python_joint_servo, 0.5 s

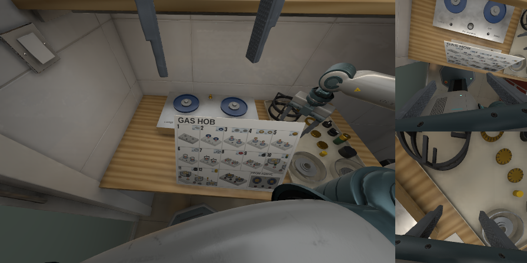R joints 88 96 -93 124 -93 86 -87, 374 -545 94, 1 0 -100, -91 -42 0, 92. L joints 130 2 -68 99 -46 101 -71, 309 -95 495, -1 -1 -100, 0 -100 1, 128. Torso joints 666. Base. Camera 125 -24 582, 58 -16 -80, -27 -96 0
right.servo_j([1.539, 1.676, -1.620, 2.159, -1.620, 1.496, -1.515])
right.gripper.move(0.092)
left.servo_j([2.264, 0.037, -1.195, 1.726, -0.806, 1.765, -1.232])
left.gripper.move(0.128)
torso.move(0.666)
base.move(0.000, 0.000, 0.000)

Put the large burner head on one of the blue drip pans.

right.servo_j([1.559, 2.021, -1.750, 2.359, -1.709, 1.434, -1.651])
left.servo_j([2.266, 0.039, -1.202, 1.729, -0.805, 1.759, -1.237])
torso.move(0.667)
